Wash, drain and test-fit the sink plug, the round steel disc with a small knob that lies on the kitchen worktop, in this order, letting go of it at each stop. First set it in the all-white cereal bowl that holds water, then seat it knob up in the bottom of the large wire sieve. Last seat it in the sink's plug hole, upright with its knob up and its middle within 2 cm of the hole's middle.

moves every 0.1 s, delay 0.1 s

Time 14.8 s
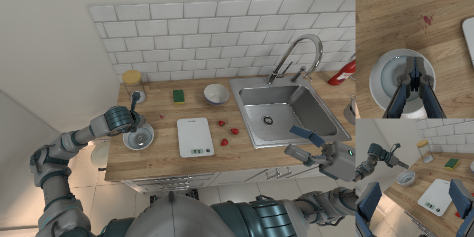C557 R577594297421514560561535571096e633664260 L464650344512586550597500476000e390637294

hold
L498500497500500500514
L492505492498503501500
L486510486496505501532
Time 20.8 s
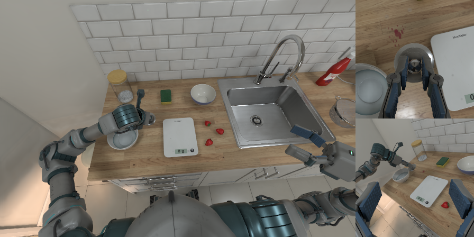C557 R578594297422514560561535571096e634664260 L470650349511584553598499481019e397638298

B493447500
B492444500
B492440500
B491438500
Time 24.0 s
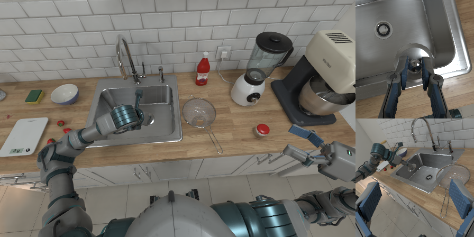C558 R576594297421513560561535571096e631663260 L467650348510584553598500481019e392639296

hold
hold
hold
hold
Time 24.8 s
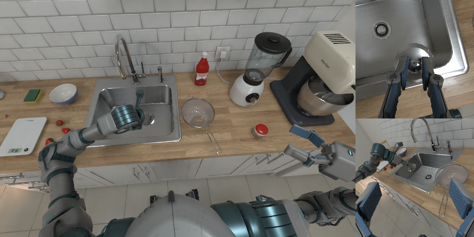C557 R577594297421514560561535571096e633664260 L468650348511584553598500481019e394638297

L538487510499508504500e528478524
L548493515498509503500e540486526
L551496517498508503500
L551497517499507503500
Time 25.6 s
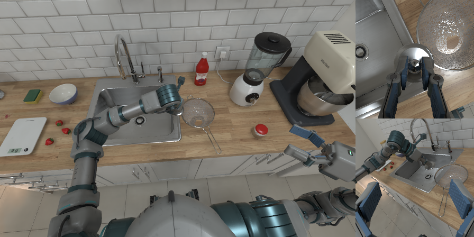C558 R577594297422514560561535571096e632664260 L506646361513588546591508459019e427625315

L547503515500506502500
L542504513500506501500
L532503510501505500500
L522502507501503500500
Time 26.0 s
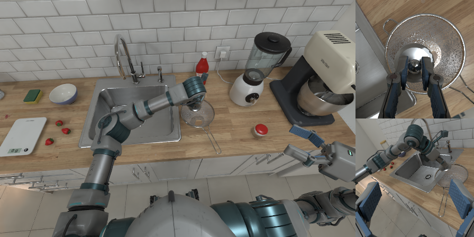C558 R577594297422514560561535571096e632664260 L527648368514590542586510451019e448621317

L511500503
hold
hold
hold
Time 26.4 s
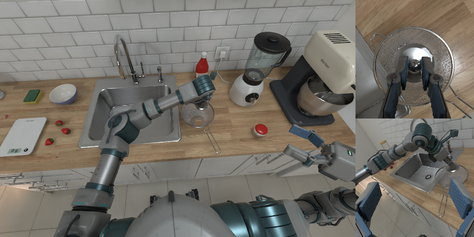C558 R576594297421514560561535571096e632664260 L533649371514590542585511448019e454620316

hold
hold
L495506491
L491515485500499500500
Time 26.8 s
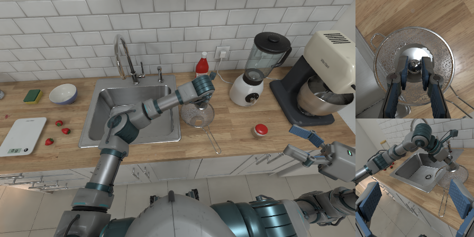C558 R576594297421514560561535571096e632664260 L533649371515589542585511448019e454621316

L491525489
L494532498
L496536502499500500500
L496535503
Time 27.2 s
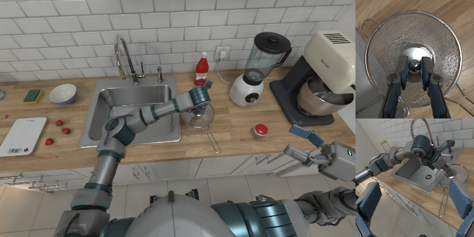C558 R577594297421514560561535571096e632664260 L531660367514589542585511449019e449627316

L497530502
L497523502
L498516501
L498511500
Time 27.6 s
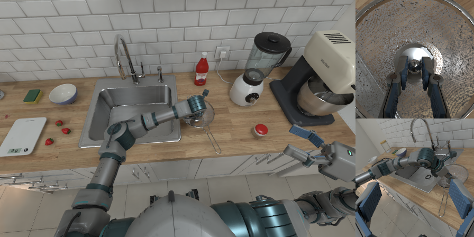C558 R577594297421514560561535571096e632664260 L529674369514590542585510449019e448635315

L498509500
L498507500
L498503499
hold
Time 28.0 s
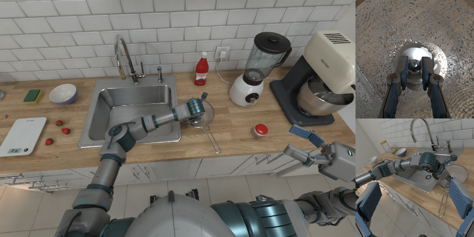C558 R577594297421514560561535571096e632664260 L529679369514590542585510449019e448637315

hold
L499499498500500500521
hold
L499499499
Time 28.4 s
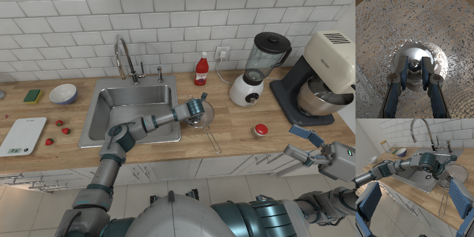C558 R577594297421514560561535571096e632664260 L529679369514590542585510449022e447637315

hold
L500496499
L500485496501500500500
L500473494502500500500e502491502
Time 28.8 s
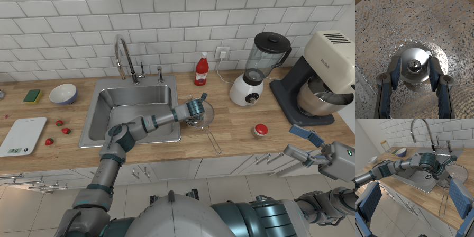C558 R577594297421514560561535571096e632664260 L529679369514590542585510449040e448637315

L500466493502500500500e502489502
L500465492502500500500
L500469493502500499500
L499478495
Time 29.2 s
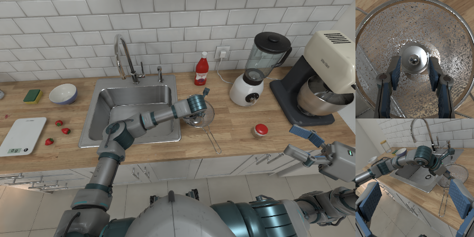C558 R577594297421514560561535571096e632663260 L529666367514588544585512449040e447632316

L499488497501500500500
hold
hold
hold
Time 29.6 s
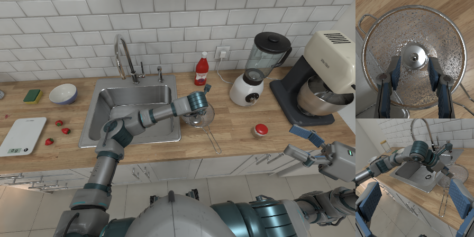C558 R577594297421514560561535571096e632663260 L530660366515588546586512450040e447629316

L498510500
L498521502
L497525503499500499500
L497525503
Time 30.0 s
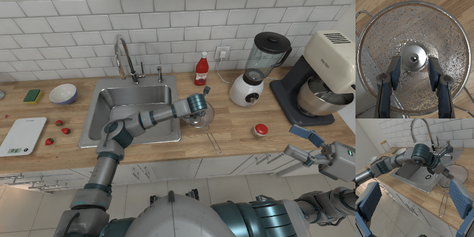C558 R577594297421514560561535571096e632663260 L529665367515588546586512450040e446632316

L498522502
L499517502
L499514502
L499512501
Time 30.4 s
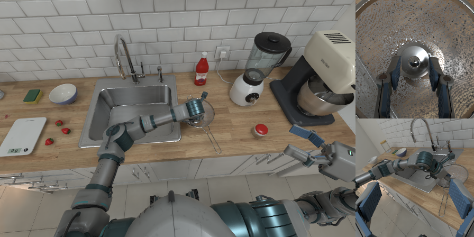C558 R577594297421514560561535571096e632663260 L529676368515588545586511449040e446637315

L500506500
L500501499
hold
hold
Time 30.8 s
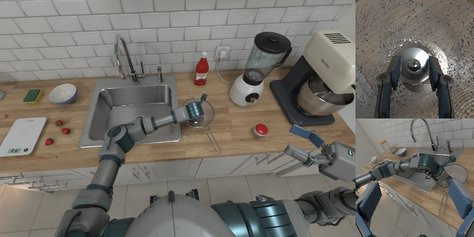C558 R577594297421514560561535571096e632663260 L529680369515588545586511449040e446639314

L498498499500499500460
hold
hold
hold
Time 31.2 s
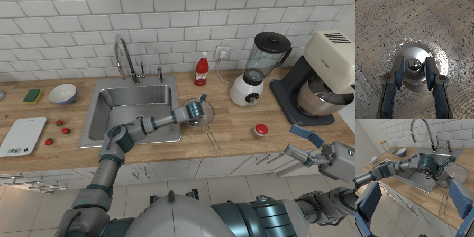C558 R577594297421514560561535571096e632663260 L529680369515588545586511450023e446639314

hold
hold
L501484497
L501468496
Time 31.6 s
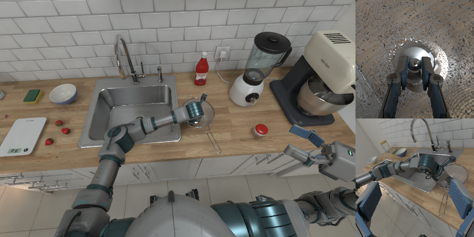C558 R577594297421514560561535571096e632663260 L529680369515588545586511450019e446639314

L502456494500499500500
L501450494
L497448495500498500500
L489452496499497499500
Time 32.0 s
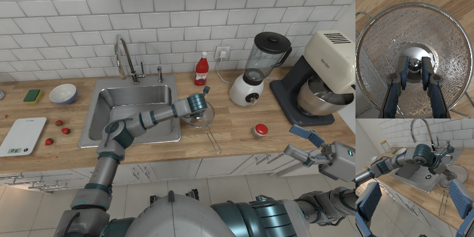C558 R577594297421514560561535571096e632663260 L530663367515588545586511451019e447630316

L472469499499493499500
L455486504499489498500
L447498506498488498500
L446504506498489498500
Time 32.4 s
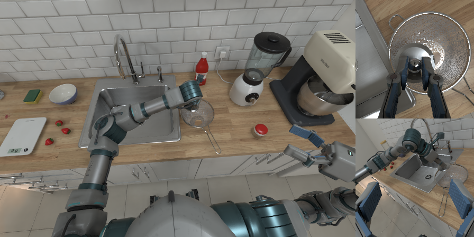C558 R577594297421513560561535571096e632664260 L519649367512588546591508460019e439624317

L447508506498489499500e466513493
L449511506498489499500
L451515506499489499500
L452519505499490499500
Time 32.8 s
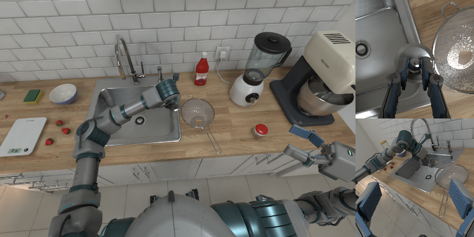C558 R577594297421514560561535571096e632664260 L496652370507589545597505475019e423629313

L453523505499491499500
L454526505499492499500
L457528504499493499500
L459531504499493499500
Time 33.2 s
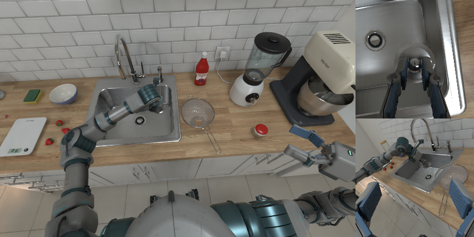C558 R577594297421514560561535571096e632664260 L478661373503590544599503488019e409635307

L461532504499493499500
L462533505499493499500
L464535507499493499500
L465537510500494499500
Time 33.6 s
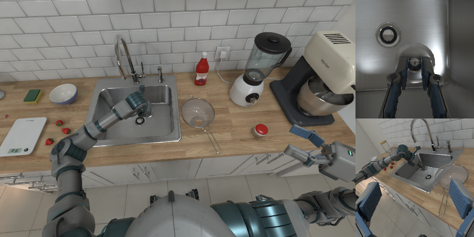C558 R577594297421514560561535571096e632664260 L459677375499591542600501499019e400642300

L468537512500496499500
L471538514
L476536516
L481531515
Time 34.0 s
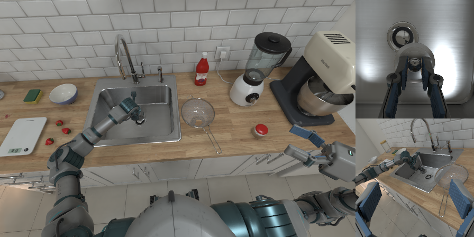C558 R577594297421514560561535571096e633664260 L445695381498591541600500506019e397648295

L486524512
L491516508
L496507504
hold
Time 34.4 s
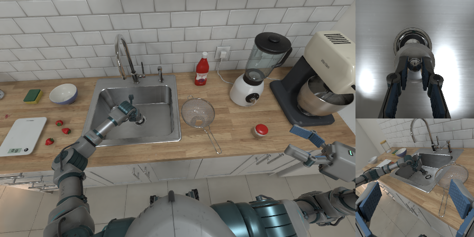C558 R577594297421514560561535571096e633664260 L438707386498591541600500506019e399652295

hold
L499498499
L499500500
L499510504
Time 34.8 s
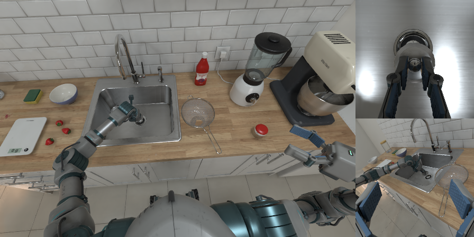C558 R577594297421514560561535571096e632664260 L438707387498591542600500506019e399652295

L498521508
L498525510
L498523509
L499518505
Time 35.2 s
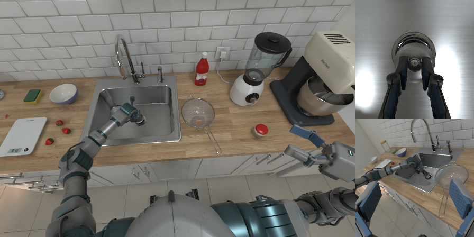C558 R577594297421514560561535571096e633664260 L437715390497591541600500506019e404655296

L499512502
L499509500
L499508499
L499504499
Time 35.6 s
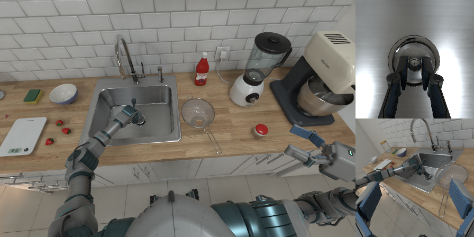C558 R577594297421514560561535571096e633664260 L437722392497591542600500506019e407657297

hold
L500499499
hold
L500499499500500500521
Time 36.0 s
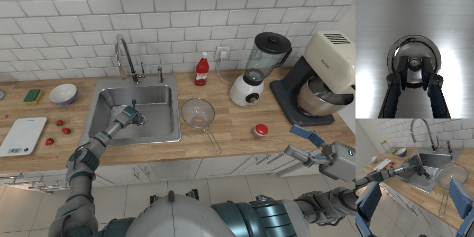C558 R577594297421514560561535571096e632664260 L437724392497591542600500506019e408658297

hold
hold
hold
L499496498500500500507
